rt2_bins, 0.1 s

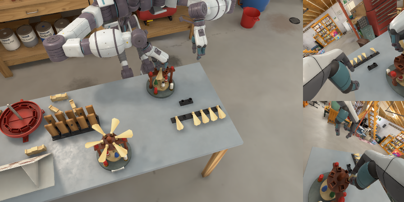R 642 -35 235, 3 3 -100, 70 72 4, 0, tips 21 45 152, 24 71 155, 9 55 79. L 658 197 273, 5 -2 -100, -99 13 -5, 22, tips 21 -28 153, 22 -87 155, 9 -54 93. Base. Camera 1475 -479 1299, -50 23 -83, 42 91 0

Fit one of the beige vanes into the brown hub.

0 127 128 125 127 126 124 255 129 130 126 129 126 126 128 128 128 128 128 128 128 128 128 207 128 128 128 128 128 128 128 128 128 128 128 128
